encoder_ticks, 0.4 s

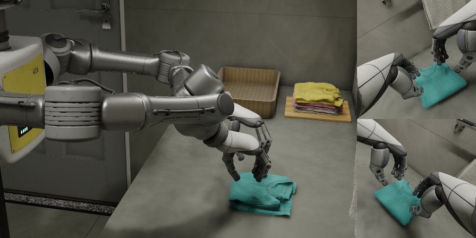R joints 95 50 -92 88 -108 36 -124, 718 -36 92, 11 21 -97, 93 32 17, 31, tips 15 27 134, 25 74 135, 7 74 135, -12 75 131. L joints 67 45 -64 110 35 -74 82, 718 68 93, 17 -17 -97, -98 2 -17, 32, tips 15 -27 134, 25 -74 135, 7 -75 136, -12 -75 132. Torso joints 544. Base. Camera 810 -1219 726, -20 90 -38, 98 22 0
3124,2616,1006,3046,816,2463,641,31,15,27,134,25,74,135,7,74,135,-12,75,131,2810,2560,1322,3305,2447,1204,2983,32,15,-27,134,25,-74,135,7,-75,136,-12,-75,132,544,0,0,2048

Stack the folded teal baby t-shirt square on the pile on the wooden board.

3120,2638,1008,3114,770,2468,688,31,15,27,134,25,74,135,7,74,135,-12,74,131,2797,2568,1306,3366,2416,1156,3037,31,15,-27,134,24,-74,136,7,-75,135,-12,-75,132,545,0,0,2048
